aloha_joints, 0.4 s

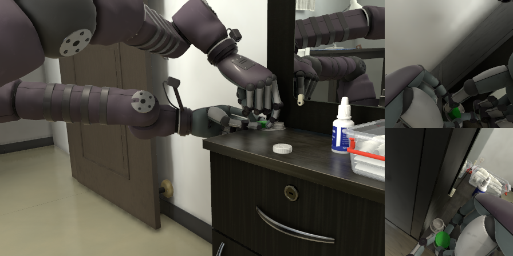R joints 15 53 34 57 -86 90 128, 773 -400 640, 25 -5 -97, -21 -98 0, 12, tips 15 22 139, 14 60 140, 7 37 66, -9 36 58, -23 35 52. L joints -19 90 52 38 -40 -1 55, 777 -394 633, 0 -99 -12, -100 0 0, 12, tips 16 -23 139, 15 -61 141, 7 -38 65, -9 -37 57, -23 -36 52. Torso joints 111. Camera 92 -680 789, 81 54 -21, 55 -84 -4
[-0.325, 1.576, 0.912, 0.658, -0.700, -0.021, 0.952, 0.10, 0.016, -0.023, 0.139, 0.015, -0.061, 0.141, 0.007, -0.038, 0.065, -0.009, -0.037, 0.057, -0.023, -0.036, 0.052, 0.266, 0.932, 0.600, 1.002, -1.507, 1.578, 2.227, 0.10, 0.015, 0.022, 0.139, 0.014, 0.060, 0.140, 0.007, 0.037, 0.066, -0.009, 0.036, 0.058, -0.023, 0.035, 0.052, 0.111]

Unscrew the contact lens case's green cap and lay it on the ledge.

[-0.325, 1.579, 0.914, 0.656, -0.702, -0.021, 0.951, 0.00, 0.018, -0.054, 0.128, 0.019, -0.029, 0.126, 0.007, -0.038, 0.066, -0.009, -0.037, 0.057, -0.023, -0.036, 0.051, 0.269, 0.934, 0.599, 1.005, -1.506, 1.574, 2.231, 0.00, 0.019, 0.055, 0.128, 0.020, 0.029, 0.125, 0.007, 0.037, 0.066, -0.009, 0.036, 0.058, -0.023, 0.034, 0.052, 0.111]
